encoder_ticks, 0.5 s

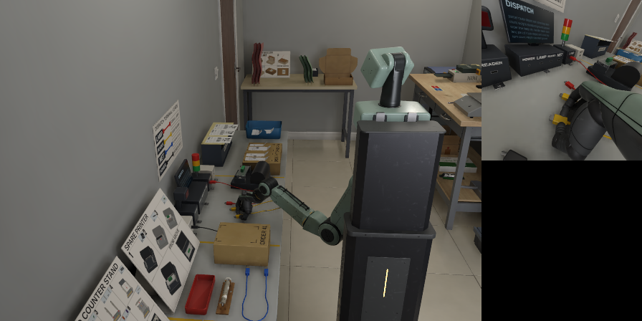R joints -55 17 95 -4 -70 38, 433 537 -2, -15 33 -93, 92 40 0, 3, tips 22 39 128, 25 70 131, 8 52 81, -14 49 72. Torso joints 576. Base. Camera -1290 318 1059, 91 11 -40, 10 -99 -3
1427,2240,3130,2006,1249,2483,3,22,39,128,25,70,131,8,52,81,-14,49,72,576,0,0,2048

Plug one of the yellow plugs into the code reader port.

1366,2279,3159,1909,1164,2609,0,24,59,118,28,50,119,8,53,76,-14,51,68,576,0,0,2048
